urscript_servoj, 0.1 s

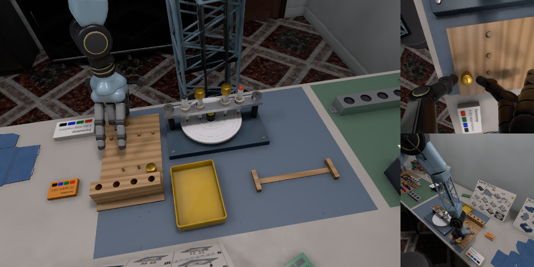R joints 50 46 -7 118 23 16 -56, 380 -464 30, 3 -1 -100, 93 -36 3, 40, tips 0 -33 175, 30 125 157, 0 30 178, -30 124 157. Torso joints 603. Base. Camera 1010 -391 620, -62 18 -77, 34 94 -6
servoj([0.8733, 0.7944, -0.1234, 2.0674, 0.4054, 0.2761, -0.9785])
rq_move(189)
set_thumb([0.000, -0.033, 0.175])
set_index([0.030, 0.125, 0.157])
set_middle([0.000, 0.030, 0.178])
set_ring([-0.030, 0.124, 0.157])
set_torso([0.603])
set_base([0.000, 0.000, 0.0000])

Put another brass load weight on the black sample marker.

servoj([0.8805, 0.8019, -0.1157, 2.0676, 0.4074, 0.2642, -0.9819])
rq_move(188)
